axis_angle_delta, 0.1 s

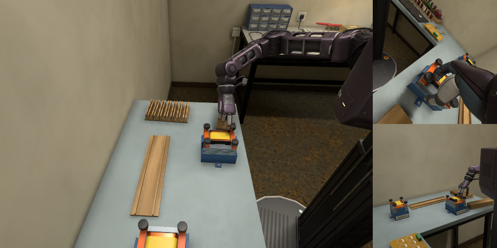R 442 4 121, 0 0 -100, -38 93 0, 44, tips 12 13 104, 20 71 105, 6 68 105, -9 34 55, -18 33 50. Base. Camera 382 652 662, 25 -71 -66, -94 -34 1

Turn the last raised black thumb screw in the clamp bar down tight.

position: 0.5 -1.4 0.0; rotation: -0.42 -0.84 -0.35 0.2; gripper: 3.9; thumb: 0.0 0.0 0.0; index: -0.1 -0.7 0.0; middle: 0.0 -0.2 0.0; ring: 0.0 0.0 0.0; little: 0.0 0.0 0.0
base: 0.0 0.0 0.0
